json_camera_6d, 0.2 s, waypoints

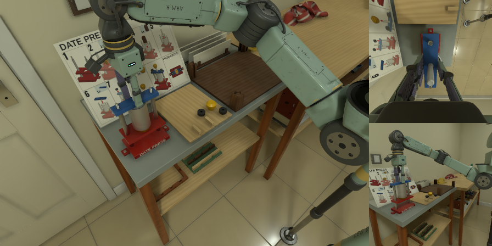R -138 -72 585, 4 67 74, 62 57 -55, 32. Base. Camera 575, -4 -67 -74
{"arm": {"position": [-0.138, -0.072, 0.585], "rotation": [0.787, -0.476, 0.393, 0.616, 0.566, -0.548], "gripper": 0.032}, "base": [0.000, 0.000, 0.000]}

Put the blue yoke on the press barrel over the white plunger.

{"arm": {"position": [-0.138, -0.072, 0.586], "rotation": [0.787, -0.475, 0.393, 0.616, 0.566, -0.548], "gripper": 0.042}, "base": [0.000, 0.000, 0.000]}
